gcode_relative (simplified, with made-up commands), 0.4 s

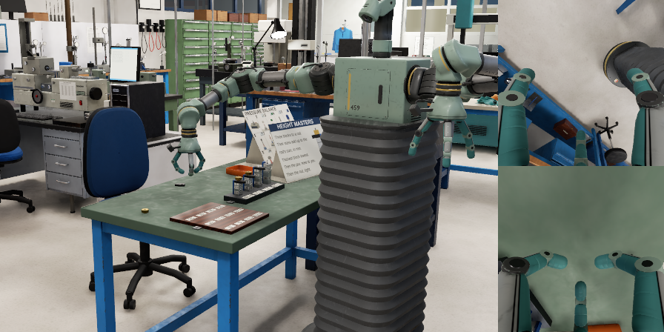R 325 -647 62, 0 1 -100, -56 -83 -1, 44, tips 0 -30 133, 26 15 133, -26 14 132. L 424 418 304, 0 0 -100, 0 -100 0, 142, tips 0 82 147, 71 -41 147, -71 -41 147. Base. Camera 1786 1014 582, -72 -66 -22, -68 73 1

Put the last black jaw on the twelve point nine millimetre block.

T1 G91 G1 X-26.1 Y-65.9 Z-15.4 A-0.3 B0.1 C9.4 S43.7
T2 G91 G1 X0.1 Y-0.3 Z0.1
